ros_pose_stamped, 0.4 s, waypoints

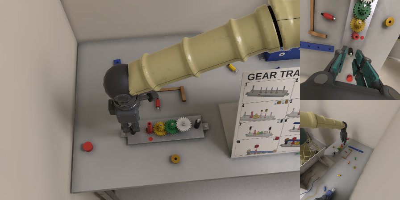R 710 196 87, 0 0 -100, -96 29 0, 26. Camera 392 237 829, 44 -14 -89, -34 -94 -2
pose: {position: {x: 0.7097, y: 0.1963, z: 0.0874}, orientation: {x: 0.596, y: -0.803, z: 0.000, w: 0.003}}
gripper: {position: 0.0255}

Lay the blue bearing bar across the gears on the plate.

pose: {position: {x: 0.7685, y: 0.1915, z: 0.1284}, orientation: {x: 0.411, y: -0.912, z: -0.001, w: 0.005}}
gripper: {position: 0.0395}
